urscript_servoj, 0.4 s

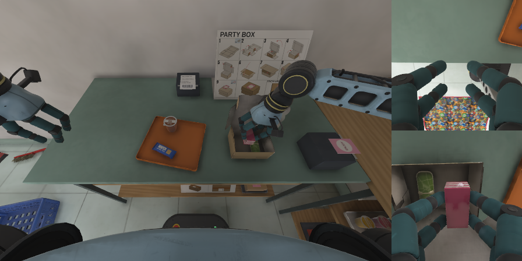R joints 108 63 -108 121 102 -75 -35, 407 -189 101, 0 19 -98, 1 98 19, 24, tips 19 -19 130, 19 21 131, -19 21 131, -19 -19 131. L joints 135 92 -109 125 -76 112 -53, 331 368 212, 0 0 -100, 0 -100 0, 26, tips 19 21 131, 19 -21 131, -19 -21 131, -19 21 131. Torso joints 621. Base. Head 0 54. Camera 125 1 511, 58 0 -81, 0 -100 0
servoj([1.8853, 1.0998, -1.8915, 2.1078, 1.7863, -1.3041, -0.6040]) # right
rq_move(200) # right
set_thumb([0.019, -0.019, 0.130]) # right
set_index([0.019, 0.021, 0.131]) # right
set_middle([-0.019, 0.021, 0.131]) # right
set_ring([-0.019, -0.019, 0.131]) # right
servoj([2.3509, 1.6113, -1.8994, 2.1895, -1.3178, 1.9505, -0.9335]) # left
rq_move(196) # left
set_thumb([0.019, 0.021, 0.131]) # left
set_index([0.019, -0.021, 0.131]) # left
set_middle([-0.019, -0.021, 0.131]) # left
set_ring([-0.019, 0.021, 0.131]) # left
set_torso([0.621])
set_base([0.000, 0.000, 0.0000])
set_head([0.0006, 0.9492])

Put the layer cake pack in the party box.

servoj([1.8414, 1.0903, -1.9151, 2.1017, 1.7394, -1.2586, -0.6039]) # right
rq_move(234) # right
set_thumb([0.019, -0.008, 0.126]) # right
set_index([0.019, 0.001, 0.124]) # right
set_middle([-0.019, 0.003, 0.124]) # right
set_ring([-0.019, 0.000, 0.123]) # right
servoj([2.3505, 1.6104, -1.8997, 2.1887, -1.3178, 1.9500, -0.9336]) # left
set_base([0.000, 0.000, -0.0001])
set_head([0.0024, 0.9481])
